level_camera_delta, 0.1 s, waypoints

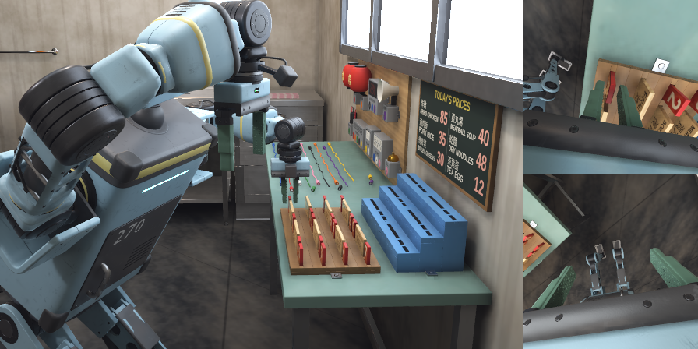R -31 208 868, 0 100 0, -41 0 -91, 110. L 80 502 1529, 0 100 0, 100 0 2, 21. Base. Camera 541, 0 27 96, 100 1 0

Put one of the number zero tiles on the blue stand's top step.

R500500500 L500499500500499500482 B500500500
